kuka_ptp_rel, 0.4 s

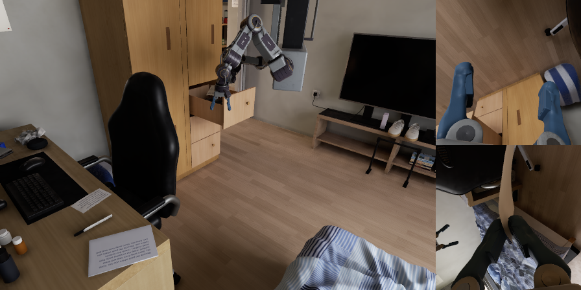R joints 58 51 122 114 53 1 152, 401 -77 352, 27 74 -62, -5 -63 -78, 1. L joints 145 1 -50 118 -35 -32 83, 307 404 387, 5 -3 -100, 96 29 4, 72. Torso joints 504. Base. Camera 18 1635 847, 21 -86 -47, -97 -24 1

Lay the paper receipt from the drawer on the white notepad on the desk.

R: PTP_REL {A1 -0.08, A2 -0.11, A3 -0.04, A4 0.12, A5 -0.07, A6 0.18, A7 0.11}
R: GRIP(0.0)
L: PTP_REL {A1 0.00, A2 0.08, A3 -0.17, A4 -0.04, A5 0.02, A6 -0.06, A7 -0.18}
SET_base({forward -23.6, left -1.1, turn_left 2.88})
